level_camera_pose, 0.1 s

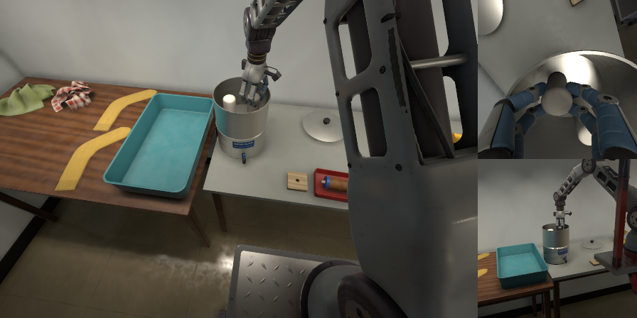R 55 480 611, 0 100 1, -57 0 -82, 27, tips 19 -22 145, 18 21 145, -18 21 145, -18 -23 146. Base. Camera 729, 0 82 57, 100 0 0
R514620403500600501443500418027t500500500i500500500m500500500r500500500 B500500500

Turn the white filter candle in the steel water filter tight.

R514620403500600501412500453011t499521492i500471487m500471487r500532485
